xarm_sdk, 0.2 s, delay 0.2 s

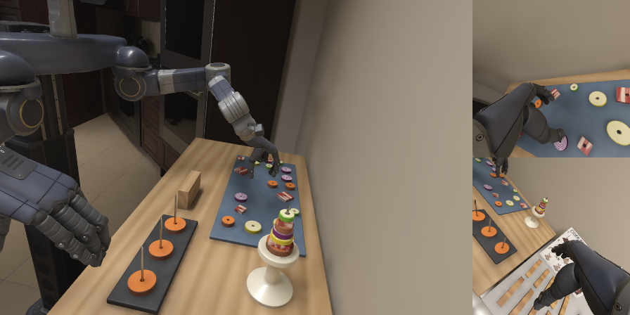R 443 -433 273, 0 1 -100, 88 48 0, 96, tips 15 -12 123, 21 106 124, 4 106 125, -13 107 122, -28 104 102. L 593 161 137, 5 -6 -100, -71 -70 0, 62, tips 15 -8 125, 24 -86 126, 6 -85 125, -10 -40 66, -22 -39 60. Base. Camera 717 -625 542, -24 88 -42, 94 32 12
right.set_servo_cartesian([442.6, -433.4, 272.7, -179.9, -0.4, 118.6])
right.set_gripper_position(850)
right.move_thumb(15.0, -12.0, 123.1)
right.move_index(21.1, 105.6, 124.2)
right.move_middle(3.9, 106.3, 125.3)
right.move_ring(-12.5, 106.7, 121.6)
right.move_little(-28.1, 104.4, 102.2)
left.set_servo_cartesian([593.2, 161.1, 137.0, 179.9, -4.6, -45.4])
left.set_gripper_position(553)
left.move_thumb(15.2, -8.0, 124.7)
left.move_index(23.7, -85.7, 125.8)
left.move_middle(6.2, -85.2, 125.1)
left.move_ring(-9.7, -40.0, 66.1)
left.move_little(-21.5, -38.8, 59.6)
base.move(0.0, 0.0, 0.0)

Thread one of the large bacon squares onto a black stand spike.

right.set_servo_cartesian([442.6, -433.2, 272.9, -179.9, -0.4, 118.6])
left.set_servo_cartesian([651.3, 232.4, 101.0, 179.9, -1.5, -37.1])
left.set_gripper_position(556)
left.move_thumb(15.1, -7.5, 124.7)
left.move_index(23.7, -85.9, 125.8)
left.move_middle(6.1, -85.4, 125.1)
left.move_ring(-9.8, -40.0, 66.2)
left.move_little(-20.6, -38.7, 59.7)
base.move(-0.1, -0.1, 0.0)
